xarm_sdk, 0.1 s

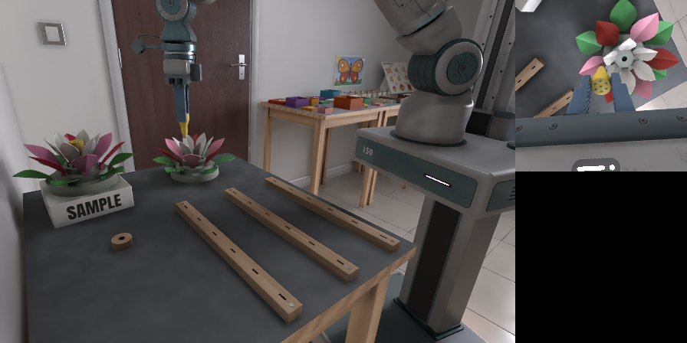R 609 -199 946, 1 0 -100, -31 -95 0, 25. Base. Camera 700 497 1080, -35 -86 -37, -93 36 2
arm.set_servo_cartesian([608.9, -198.9, 946.4, 179.9, -0.4, -17.9])
arm.set_gripper_position(191)
base.move(0.0, 0.0, 0.0)

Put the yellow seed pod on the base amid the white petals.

arm.set_servo_cartesian([590.1, -230.4, 927.3, 179.9, -0.4, -16.4])
arm.set_gripper_position(150)
